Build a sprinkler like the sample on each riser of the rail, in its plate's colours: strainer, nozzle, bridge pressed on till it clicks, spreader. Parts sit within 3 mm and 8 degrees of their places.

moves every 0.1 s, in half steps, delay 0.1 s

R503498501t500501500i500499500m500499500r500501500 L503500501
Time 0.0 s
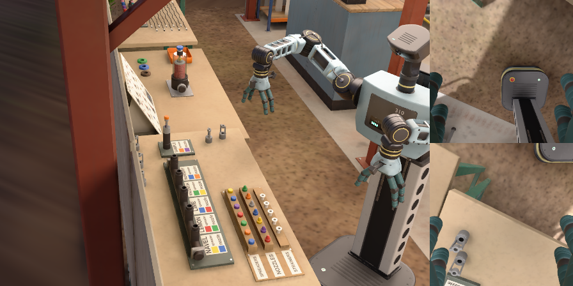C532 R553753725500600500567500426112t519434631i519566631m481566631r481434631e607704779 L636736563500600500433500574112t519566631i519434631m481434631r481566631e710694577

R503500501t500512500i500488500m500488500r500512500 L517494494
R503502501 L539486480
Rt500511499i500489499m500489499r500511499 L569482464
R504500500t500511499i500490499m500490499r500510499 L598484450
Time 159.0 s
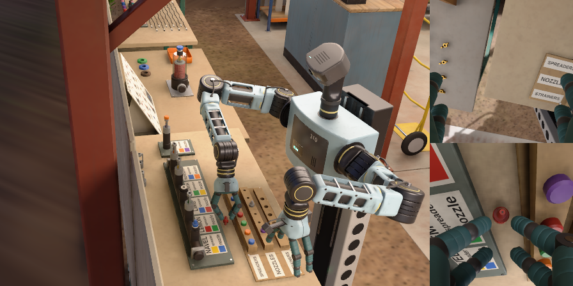C532 R521787586506591460600496507018t519483631i519517631m481517631r481483631e503716681 L558736492500600500454500589112t519566631i519434631m481434631r481566631e629703509

R501512502499500498500
R502504504
Rt500504501i500496500m500495500r500505500
hold
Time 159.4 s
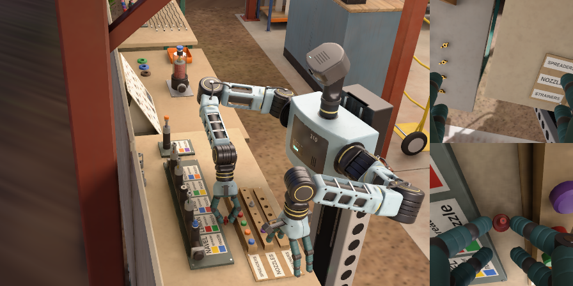C532 R521790586508591460600495507015t519484631i519515631m481517631r481483631e503718680 L558736492500600500454500589112t519566631i519434631m481434631r481566631e629703509

Rt500504500i500496501r500505500
Ri500499500m500499500r500501500
Rt500506497i500492497m500493497r500507497
hold
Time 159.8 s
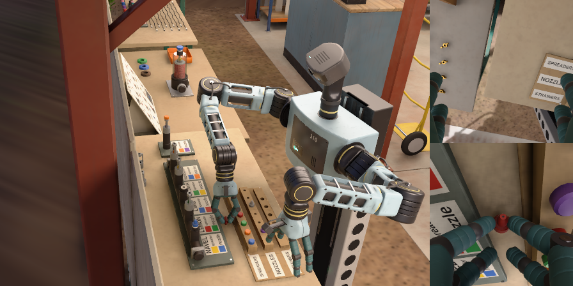C532 R521790586508591460600495507010t519487631i519513631m481513631r481488631e503718680 L558736492500600500454500589112t519566631i519434631m481434631r481566631e629703509

R501496502t500506498i500492497m500493497r500508497
R501474502i500491497m500495498r500506498
R501448502t500506498i500490496m500495498r500505498
R499430503506490504500r500505498
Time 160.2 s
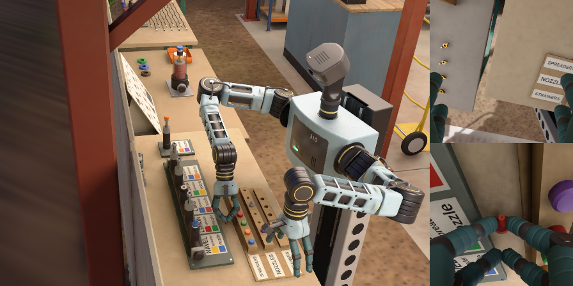C532 R521788586508591460600495507006t519489630i519511631m481507628r481494629e503718681 L558736492500600500454500589112t519566631i519434631m481434631r481566631e629703509

R497424504515480508500
R493434504522468511500t500507498i500489496m500494498r500506498
R488446506525464514500t500508497i500487494m500492497r500508496
R481460507527462513500t500510496i500484493m500489495r500510495
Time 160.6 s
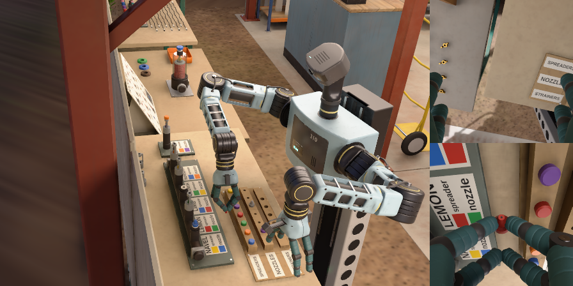C532 R520776586508595469598498519005t519490630i519511631m481507629r481494629e504712679 L558736492500600500454500589112t519566631i519434631m481434631r481566631e629703509

R478466509529460512500t500511495i500482492m500488494r500512494
R477472512529460512500t500512495i500481491m500486493r500514493
R475476513527462513500t500513494i500480490m500485492r500515492
R475478513525462514500t500514493i500479489m500484491r500516491
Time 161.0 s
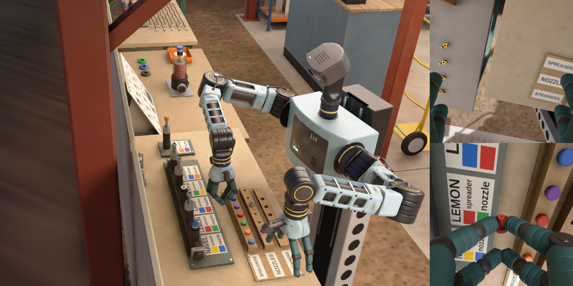C532 R516771588506599487591500541004t519490630i519510630m481506628r481495629e505708672 L558736492500600500454500589112t519566631i519434631m481434631r481566631e629703509

R476480515526462516500i500478488r500517491
R476480515524462517500t500512494i500480490m500486492r500514492
R477482516523462519500t500514494i500478488m500483491r500517491
R475482517522462520500t500512495i500481490m500486493r500514493
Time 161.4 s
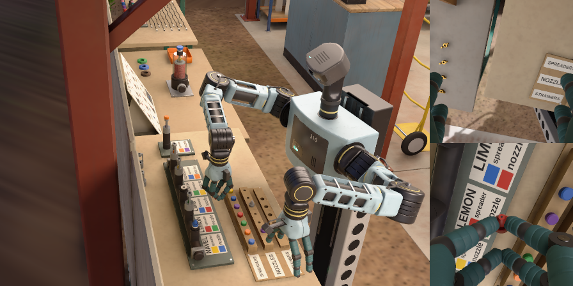C532 R512767590499600502579500561003t519491630i519510630m481506628r481495629e507706666 L558736492500600500454500589112t519566631i519434631m481434631r481566631e629703509

R475484517523460522500t500507498i500488495m500493497r500507497
R473484518521460523500t500505498i500490496m500496498r500505498e514476479
R473484518519462524500i500491496r500504498
R473484521517462525500i500491497m500496499
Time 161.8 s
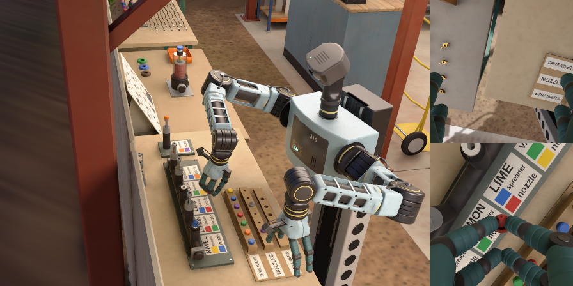C532 R507765593484598513563500578004t519490631i519511631m481506629r481494629e509702663 L558736492500600500454500589112t519566631i519434631m481434631r481566631e629703509

R471486522516462526500t500505498i500492497m500496499r500503499
R467486524514460527500
R464486525512462528500m500497498
R459488526512462528500i500492497
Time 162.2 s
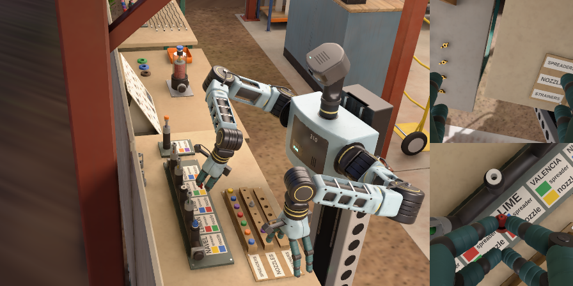C532 R501762597466593516544500590005t519490631i519511631m481507629r481494629e510698663 L558736492500600500454500589112t519566631i519434631m481434631r481566631e629703509

R459494526509466527500t500504499m500498499r500503499
R464508523507472521500
R477518516504480516500m500497499
R488518511i500493497m500497499
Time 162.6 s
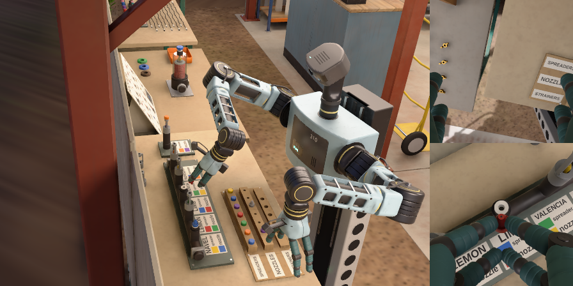C532 R494762600451586513525500597005t519490631i519511631m481507629r481494630e510696667 L558736492500600500454500589112t519566631i519434631m481434631r481566631e629703509

Ri500494497m500498499r500502499
Rt500504498r500501499
R501500502500500500500i500495498m500499500
Rt500503499
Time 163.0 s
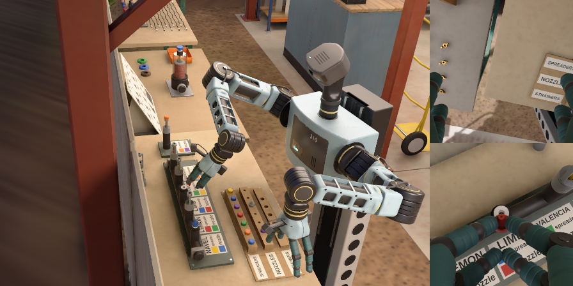C532 R493764601448585512523500597005t519490631i519511631m481507629r481493629e510697668 L558736492500600500454500589112t519566631i519434631m481434631r481566631e629703509

R501500502501500502500t500504499i500492498m500497499r500503499
R496502505502500512500t500505498i500491497m500496498r500504498
R489506505505500527500t500506498
R483510506506500537500t500505498i500492497m500497499r500503499
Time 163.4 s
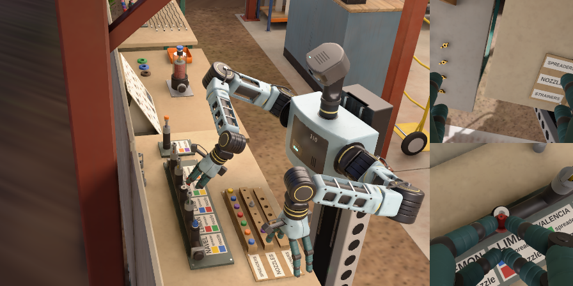C532 R492764601445583513522500597005t519490631i519511631m481507629r481494629e510697667 L558736492500600500454500589112t519566631i519434631m481434631r481566631e629703509

R481514507505500540500i500493497
R487516505504500529500m500498499r500502499
R493514504i500494497r500502499
R499510503t500504499i500494498m500498500
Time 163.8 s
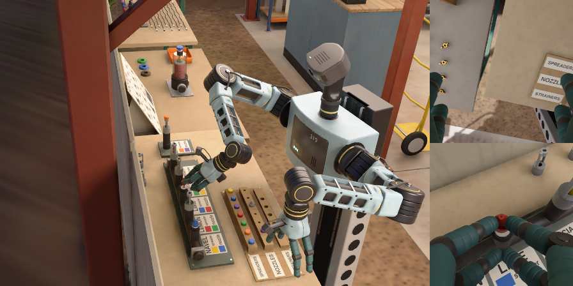C532 R489766602430569515522501597005t519490631i519511631m481507629r481493629e511696662 L558736492500600500454500589112t519566631i519434631m481434631r481566631e629703509

R500504504m500499500
hold
Rr500501500
Rt500503499i500495498
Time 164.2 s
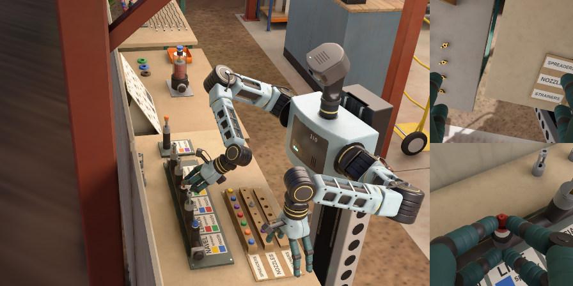C532 R489767602429569515522501597005t519490631i519511631m481507630r481493630e512697661 L558736492500600500454500589112t519566631i519434631m481434631r481566631e629703509

hold
R501504502
R502508504r500501500
R502512504t500502499i500496498m500501500r500499500
R502512504i500497499
R501510502
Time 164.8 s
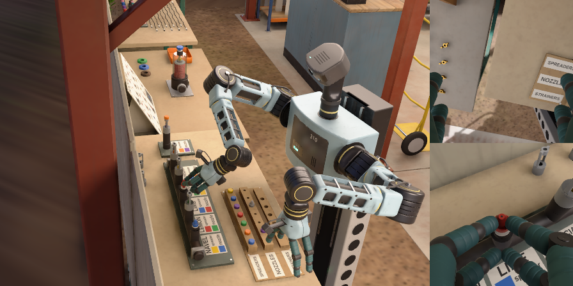C532 R489769602429569515522501597006t519490631i519512631m481508630r481492630e511697661 L558736492500600500454500589112t519566631i519434631m481434631r481566631e629703509

R501508502t500504498i500494498m500498499r500502499
hold
R502502504t500503499
Rt500503499i500493497r500502499
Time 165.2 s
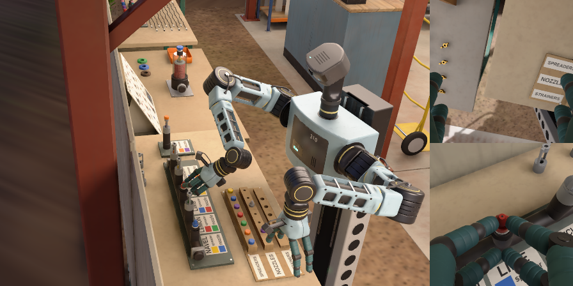C532 R489770602429569515523501597005t519490631i519512631m481507629r481493629e511698660 L558736492500600500454500589112t519566631i519434631m481434631r481566631e629703509

Rt500504499i500492497m500497499r500503499
hold
Rt500503499i500495498m500498499r500502499
R501502502t500501500i500498500m500499500r500501500
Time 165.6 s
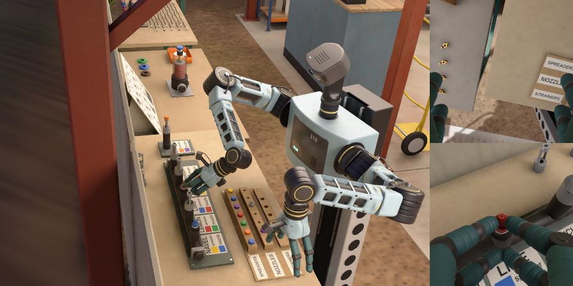C532 R489770602429569515522501597005t519490631i519511631m481507629r481493629e511698660 L558736492500600500454500589112t519566631i519434631m481434631r481566631e629703509

Rt500499500i500501500m500502500r500499500
Rt500497500i500503500m500504500r500496500
Rt500495500i500505500m500506500r500494500
R499502503t500494500i500507500m500507501r500493501
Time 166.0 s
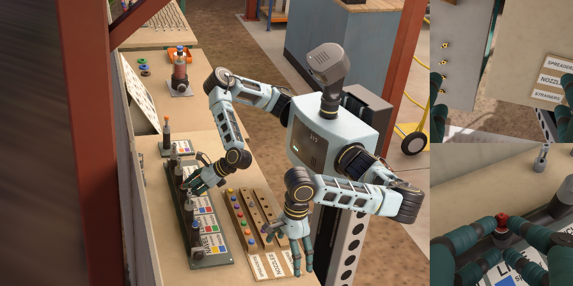C532 R489770602429569515522501597009t519488631i519513631m481509629r481491629e511699660 L558736492500600500454500589112t519566631i519434631m481434631r481566631e629703509

R499496503t500495500m500507501r500493501
R499476503500506496500t500487500i500512500m500515501r500484501
R494454501500512491500m500514501
R478444500498524483500
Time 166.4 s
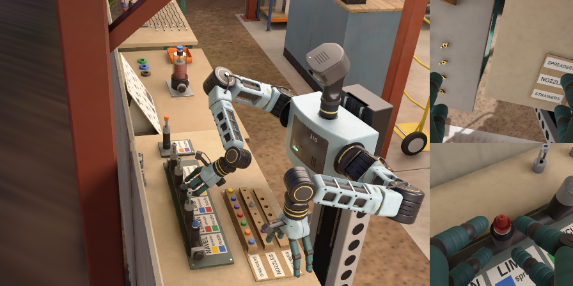C532 R489769602430570517524501597030t519477631i519523632m481521631r481479631e511698660 L558736492500600500454500589112t519566631i519434631m481434631r481566631e629703509

R461448502493532479500r500495500
R449460506493538477500
R445472511490540476500
R447482514488540477500
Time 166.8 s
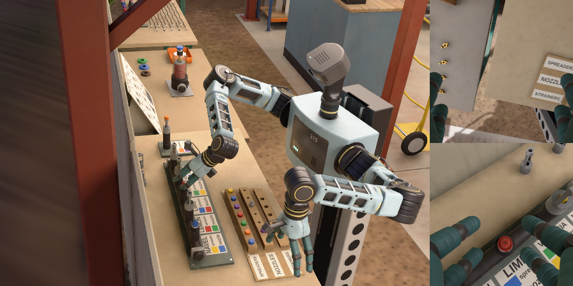C532 R482761602443578526542500591040t519472631i519528631m481528631r481472631e511697662 L558736492500600500454500589112t519566631i519434631m481434631r481566631e629703509

R450488517485542479500
R452492520485542479500
R456494523484540481500
R456494525482540482500
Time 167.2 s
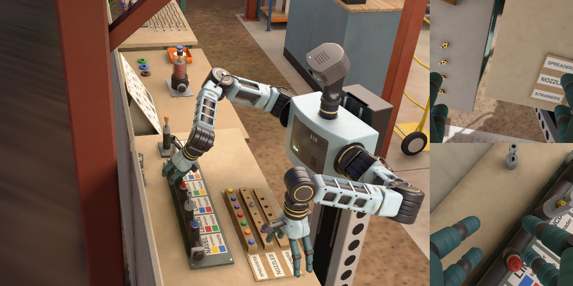C532 R474759604462587531563500578040t519472631i519528631m481528631r481472631e510700662 L558736492500600500454500589112t519566631i519434631m481434631r481566631e629703509

R457496526480540483500
R458498528480540483500
R461498529478540484500
R464500530479540486500
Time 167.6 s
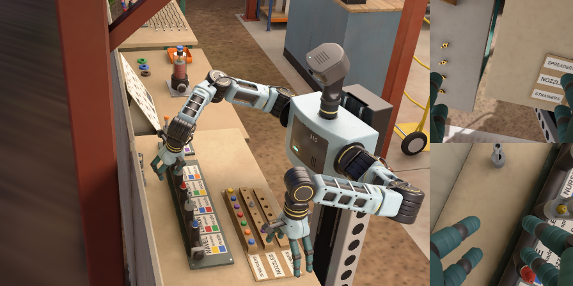C532 R467759608479594528579500561040t519472631i519528631m481528631r481472631e508703664 L558736492500600500454500589112t519566631i519434631m481434631r481566631e629703509

R465498532477542487500
R466500535476540488500
R467502537475540490500
R468502539476540492500
